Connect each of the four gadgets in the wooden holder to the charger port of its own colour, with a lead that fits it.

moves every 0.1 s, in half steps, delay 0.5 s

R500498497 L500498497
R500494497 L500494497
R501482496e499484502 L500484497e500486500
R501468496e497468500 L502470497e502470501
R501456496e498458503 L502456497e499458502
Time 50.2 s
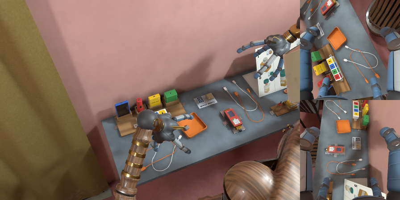C552 R615766504439579491525530592196t500390679i609500679m500609679r391500679e719786474 L509792425536588530556505417195t500610679i610500679m500390679r390500679e459781316

R501446496e499450509 L501446496e497452505
R500448497e499450509 L500448497e498454503
R500456497e498458503 L500458497e499458502
R500458497e498460503 L500460497e500460500
R501458496e499458502 L500458497e500460500
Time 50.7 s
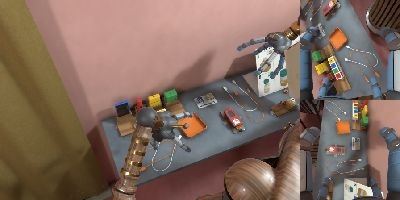C552 R615761504439579491525530592196t500390679i609500679m500609679r391500679e719782474 L509787425536588530556505417195t500610679i610500679m500390679r390500679e459777316

R501458496e499460502 L501460496e502462501
R501460496e497462500 L501462496e502464501
R500462497e497464500 L501462496e503462500
R500470497e496470495 L500470497e504466498
R501484496 L500484497e504482498
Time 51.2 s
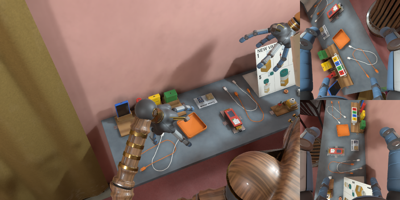C552 R615748504439579491525530592196t500390679i609500679m500609679r391500679e719770475 L508774425536588530556505417195t500610679i610500679m500390679r390500679e458765317

R501496496 Le500496500
hold
hold
hold
hold
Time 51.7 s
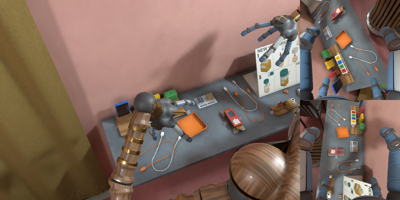C552 R615738504439579491525530592196t500390679i609500679m500609679r391500679e719759474 L508764425536588530556505417195t500610679i610500679m500390679r390500679e459754316

B497505493
B491516478
B485530460
B480540448
B478544443
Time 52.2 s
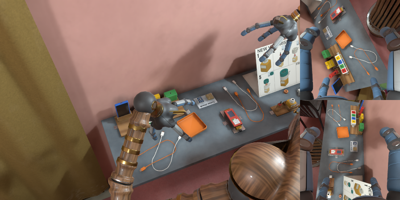C552 R615739504439579491525530592196t500390679i609500679m500609679r391500679e719759474 L508764425536588530556505417195t500610679i610500679m500390679r390500679e459754316

B479542446
B483535455
B489522470
B496508487
hold
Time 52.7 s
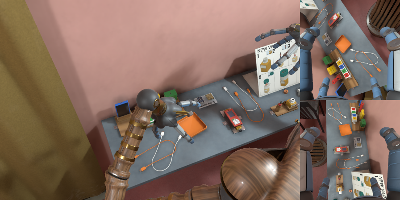C552 R631738484438579500539530587196t500390679i609500679m500609679r391500679e730759439 L514764422541588524542505410195t500610679i610500679m500390679r390500679e449754322

hold
L505498496
hold
hold
hold
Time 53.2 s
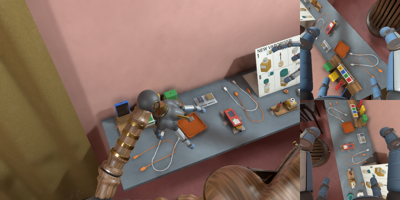C552 R639738471439579506547530583196t500390679i609500679m500609679r391500679e733759417 L517765421543588520534505406195t500610679i610500679m500390679r390500679e442754329

hold
hold
hold
Ri501500500r499500500
Ri507500497r493500497
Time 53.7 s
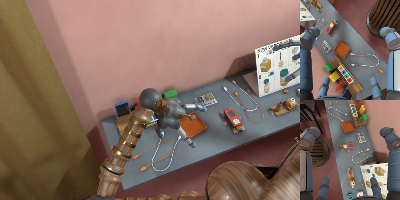C552 R640738471439579506547530583196t500390679i609500679m500609679r391500679e734759417 L517764421543588520534505406195t500610679i610500679m500390679r390500679e443754328

Ri517500492r483500492
Ri526500486r474500486
Ri525500485r475500485
Ri519500486r481500486
Ri511500491r489500491
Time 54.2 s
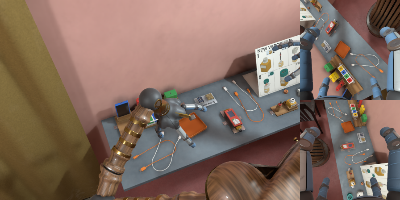C552 R640739472439579506547530583196t500390679i611500678m500609679r388500678e734759417 L518764422543588520534505406195t500610679i610500679m500390679r390500679e442754329

hold
hold
R481508492504496498500t500503500m500497500 L496502492502502501500t500497500i497500500m500503500r503500500
R460522487508490496500t500509500m500491500 L492506490505506503500t500491500i491500500m500509500r509500500
R436534480511484491500t500512500m500488500 L490508486507508505500t500488500i488500500m500512500r512500500
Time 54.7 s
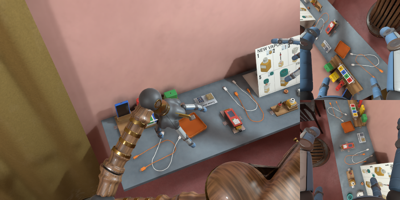C552 R640738472439579506547530583196t500390679i642500660m500609679r358500660e733759417 L517764421543588520534505406195t500610679i610500679m500390679r390500679e442754328

R418544477514480488500t500510500m500489500 L487510484508508506500t500490500i489500500m500511500r511500500
R406554474516476487500t500507500m500489500 L484514481510512507500t500493500i489500500m500511500r511500500
R400558472516472487500t500505500m500489500e454510556 L483516479510514507500t500495500i489500500m500511500r511500500
R398558471516472487500t500505500m500489500e461490563 L481518475510516510500t500495500i489500500m500511500r511500500
R398558471517472485500t500506500m500489500e473466571 L479520474514516512500t500494500i489500500m500511500r511500500
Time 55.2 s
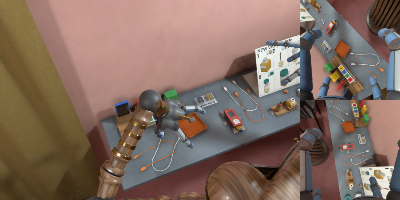C552 R634742470440580506543526586186t500397679i646500657m500602679r354500657e732760419 L517765420542588521531508405186t500603679i603500679m500397679r397500679e443755327

R400558469516472487500t500508500m500489500e456472577 L478522472515518513500t500492500i489500500m500511500r511500500
R400558472514470488500t500508500m500489500e431488579 L477522470512520514500t500492500i489500500m500511500r511500500
R399558474514470488500t500508500m500489500e415496580 L477522470512520514500t500491500i488500500m500511500r511500500
R397560472514470488500t500508500m500489500e406496576 L476524471514520515500t500491500i488500500m500512500r512500500
R397560472514470488500t500508500m500488500e398496573 L476524471512520514500t500491500i488500500m500512500r512500500
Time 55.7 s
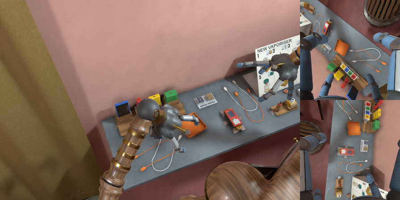C552 R605760463452587505520506598153t500410679i646500657m500583679r354500657e720760438 L511771415538589526516521404153t500590679i583500679m500417679r417500679e444759316

R400558472514470488500t500508500m500488500e392492568 L479522471512520514500t500491500i488500500m500512500r512500500
R400560472511470488500t500508500m500488500e387492560 L478522472512520514500t500490500i489500500m500511500r511500500
R399560474511470488500t500511500m500487500e381492551 L477522470511520515500t500488500i495500500m500505500r506500500
R399560474509470487500t500512499m500487499e377490544 L477524470511518515500t500488500i496500500m500504500r504500500
R399560474508468489500t500512500m500487494e377490534 L478524472511518515500t500499499i497500499m500503499r503500499
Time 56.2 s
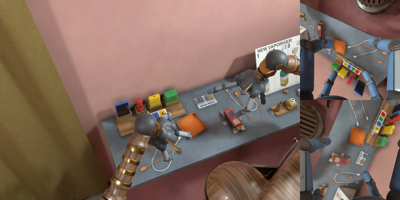C552 R579776457461592503493494600126t500422679i646500657m500568679r354500657e702757455 L505777408532590530495534406125t500577679i567500679m500433679r433500679e447763304

R398560475508468489500t500512500m500487489e377490526 L478522472513520516500t500493498i485500496m500515496r514500496
R399560474508468489500t500512500m500489487e374490517 L479522471510520517500t500497500i499500500m500501500r501500500
R398560475507468490500t500513496m500489490e375490508 L479522471510520517500t500496501i504500501r497500501
R399560476505468489500t500512491m500489495e376490499 L481524472510520517500t500498501
R399558476505468489500t500510490m500489498e376492489 L479524474510520517500
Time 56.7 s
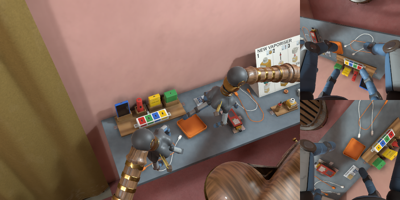C552 R551793449473596502463488592090t500439679i646500657m500548679r354500657e670755472 L498784401526590536473542414096t500560679i556500679m500444679r444500679e452767288

R399558476504468491500t500511488m500494499e378500476 L479522474510520517500i501500500
R399560476502468490500t500512492m500494499e380506465 L481522472510518517500m500499500r499500500
R402560476502468490500m500495500 L481522472509518518500
R407564477501470491500t500505499 L481520475507518517500
R416566481501474491500t500504500 L483518476507516515500
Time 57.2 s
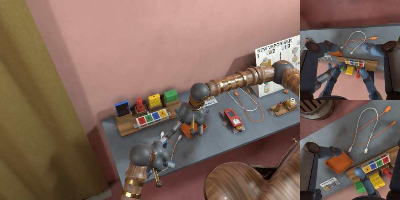C552 R523810442485599501435489575050t500459672i646500657m500529664r354500657e635752476 L491791394519589541449545426090t500556679i554500679m500446679r446500679e460768272

R437564485501480496500t500504500 L487516481505514513500e500460458
R460562491501486498500t500506500 L490514483506512512500e483432459
R478562497500492500500t500501500m500498499 L491512484505510511500e479428464
R488562499t500503498i497500503m500494496r503500503 L494508488504508508500e481436475
R496552502500500503500t500502500i500500501m500499500r500500501 L497504491504506505500e486450485
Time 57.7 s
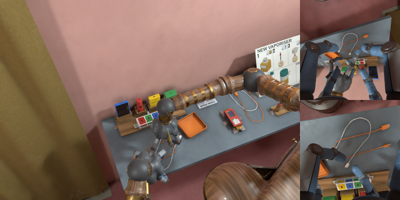C552 R494830435498600500413499550027t500474663i646500657m500521663r354500657e595752463 L483798386513588547429541443090t500555679i555500679m500445679r446500679e469766254

R502540501t500503499i499500501m500497498r501500501 L497504491502504504500e491466489
R502520501502500501500t500505497i495500504m500494496r505500504 Le493482495
Rt500500501i501500499m500503501r499500499
R503498500 L503498500
Ri508500493r492500493
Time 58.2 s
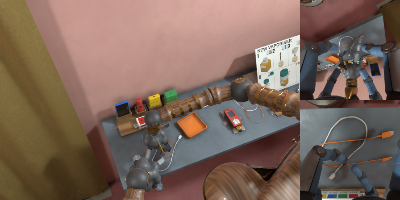C552 R487846434501600500410501543019t500479662i645500658m500517661r355500658e587755456 L480801383509587549421536451090t500555679i555500679m500445679r445500679e466751246

Ri505500496r495500496
Ri502500498r498500498
R504498498 L504498498
R506496499 L506496499
R506496499
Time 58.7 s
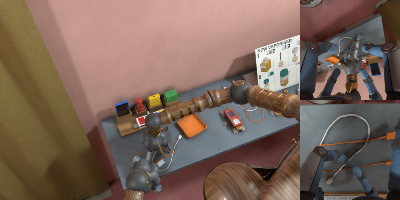C552 R486850434500600500410500543019t500481663i643500660m500519662r357500660e587757454 L480802382509586550420536452090t500555679i555500679m500445679r445500679e464746244

hold
hold
hold
R501502498
R500506500
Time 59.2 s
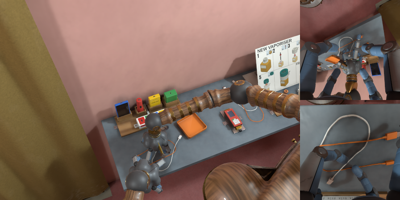C552 R487850434500600500410500543020t500480663i646500658m500520662r354500658e587758454 L480802382509586550420536452090t500555679i555500679m500445679r445500679e464746244

R500510500
R500510500
R503510500
R503508500
R503508500
R503508500
R503510500e493498495
